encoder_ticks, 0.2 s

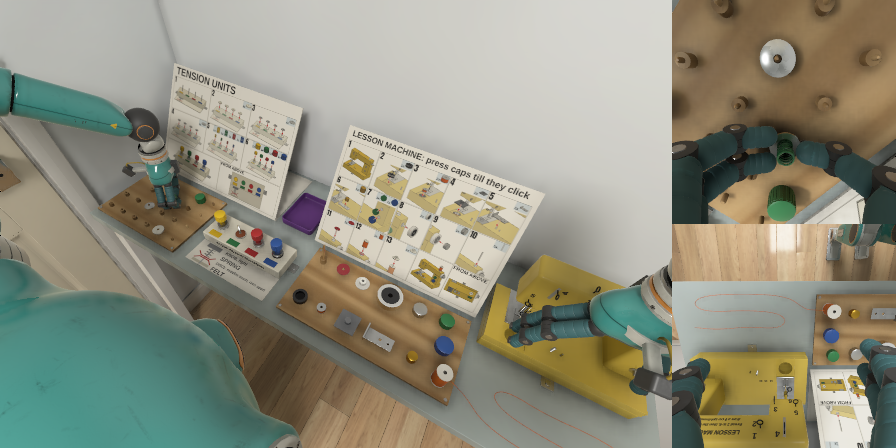R joints -52 104 90 105 -71 102 112, 355 -466 245, 0 0 -100, 0 100 0, 126, tips 0 -75 146, 12 74 147, -12 74 147. L joints 119 90 -124 102 -77 56 65, 459 414 10, 0 0 -100, 80 60 0, 14, tips 0 18 129, 12 -13 130, -12 -13 130. Torso joints 423. Base. Camera 78 -225 656, 61 25 -75, 44 -90 6
1454,3226,3073,3241,1241,3204,3321,126,0,-75,146,12,74,147,-12,74,147,3401,3066,639,3214,1169,2683,2786,14,0,18,129,12,-13,130,-12,-13,130,423,0,0,2048

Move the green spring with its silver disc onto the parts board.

1454,3226,3073,3241,1241,3204,3321,126,0,-75,146,12,74,147,-12,74,147,3401,3067,639,3214,1169,2683,2786,12,0,17,129,12,-12,130,-12,-12,130,423,0,0,2048
